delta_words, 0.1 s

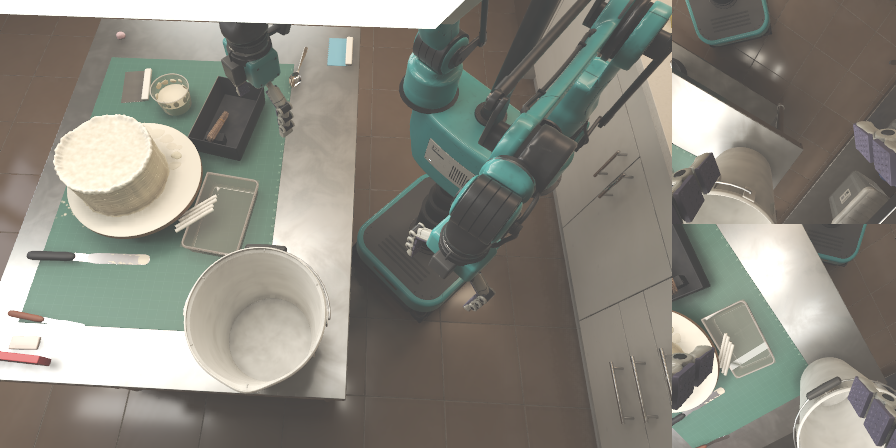R -136 673 547, 0 100 0, 67 0 -74, 116. L 176 733 244, 0 100 0, 67 0 -74, 116. Camera 1140, 0 91 43, 100 0 0

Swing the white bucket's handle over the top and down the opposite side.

R down 19 tipaway 0 L down 20 tipaway 0
